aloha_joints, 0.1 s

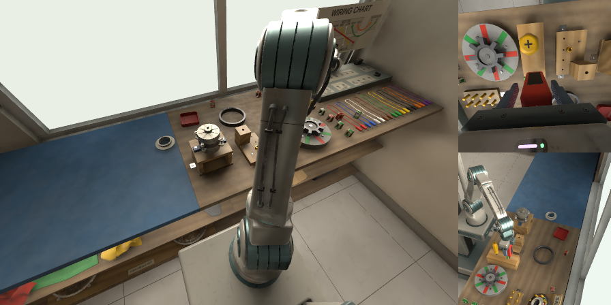R joints 24 20 -19 89 6 73 -43, 455 -310 171, -1 0 -100, 0 100 0, 68. Torso joints 369. Camera -6 119 576, 59 -26 -76, -41 -91 0
[0.411, 0.345, -0.328, 1.553, 0.104, 1.271, -0.755, 0.61, 0.369]

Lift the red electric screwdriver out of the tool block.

[0.411, 0.351, -0.326, 1.580, 0.107, 1.236, -0.757, 0.61, 0.369]
